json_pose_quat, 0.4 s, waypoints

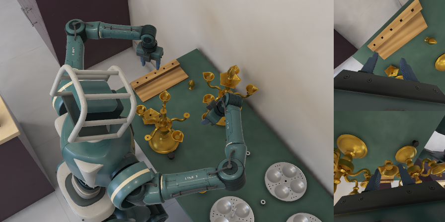R 474 -70 978, -15 37 -92, -94 -33 2, 46. L 443 317 937, 0 -1 -100, 59 -80 1, 59. Base. Camera -124 -665 2403, 29 43 -86, 83 -56 0
{"right": {"position": [0.474, -0.070, 0.978], "rotation": [0.107, -0.797, 0.569, 0.172], "gripper": 0.046}, "left": {"position": [0.443, 0.317, 0.937], "rotation": [0.004, 0.950, 0.312, 0.000], "gripper": 0.059}, "base": [0.000, 0.000, 0.000]}

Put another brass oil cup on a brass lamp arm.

{"right": {"position": [0.446, -0.034, 1.007], "rotation": [0.089, -0.850, 0.485, 0.187], "gripper": 0.044}}
